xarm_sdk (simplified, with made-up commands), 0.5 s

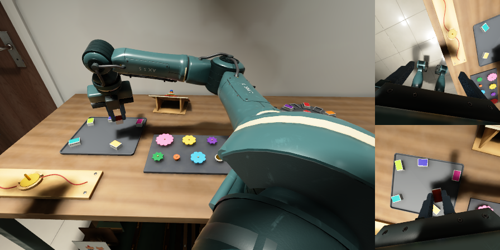R 535 -309 82, 24 -13 -96, -54 -84 -2, 21. L 462 4 225, 0 0 -100, 0 -100 0, 110. Base. Head -54 37. Camera 81 -70 393, 47 -65 -60, -81 -59 0
right.set_servo_cartesian([535.4, -309.0, 82.2, -179.0, -16.0, -32.7])
right.set_gripper_position(164)
left.set_servo_cartesian([462.1, 4.3, 224.8, 180.0, 0.0, 0.0])
left.set_gripper_position(850)
base.move(0.0, 0.0, 0.0)
head.move(-53.9, 36.9)

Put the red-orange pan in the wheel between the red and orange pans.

right.set_servo_cartesian([445.9, -404.3, 83.8, -178.9, -14.6, -43.9])
right.set_gripper_position(135)
left.set_servo_cartesian([462.0, 4.2, 224.8, 180.0, 0.0, 0.0])
base.move(0.1, 0.2, 0.0)
